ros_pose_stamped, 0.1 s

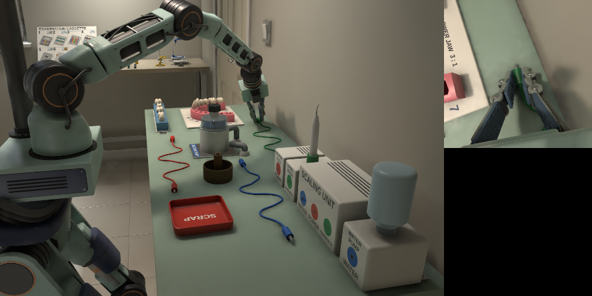R 647 494 27, 27 48 -84, 96 -12 24, 15. Base. Camera 222 -914 450, 18 92 -35, 98 -20 0
pose: {position: {x: 0.6473, y: 0.4939, z: 0.0265}, orientation: {x: -0.697, y: -0.657, z: -0.274, w: 0.084}}
gripper: {position: 0.0146}
base: {forward: 0.0000, left: 0.0000, turn_left: 0.000}

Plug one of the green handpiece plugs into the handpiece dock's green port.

pose: {position: {x: 0.6498, y: 0.4917, z: 0.0173}, orientation: {x: -0.698, y: -0.658, z: -0.270, w: 0.079}}
gripper: {position: 0.0003}
base: {forward: 0.0000, left: -0.0001, turn_left: 0.000}
